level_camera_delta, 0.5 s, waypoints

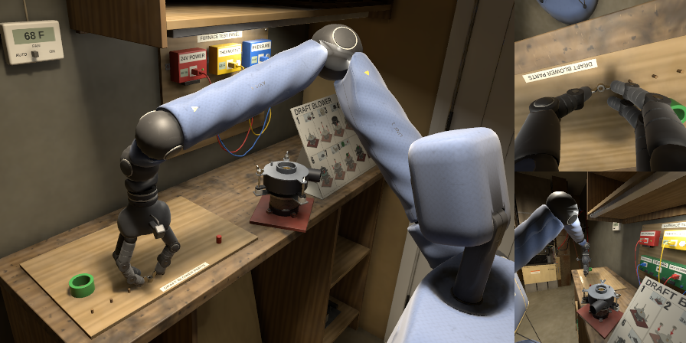R -219 621 793, 0 100 0, -84 0 -54, 29, tips 0 -26 177, 15 27 178, -15 24 178. Base. Camera 654, 2 42 91, 100 -4 0

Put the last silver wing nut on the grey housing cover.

R501490501500500500480t500508497i500493498m500495498 B500500500
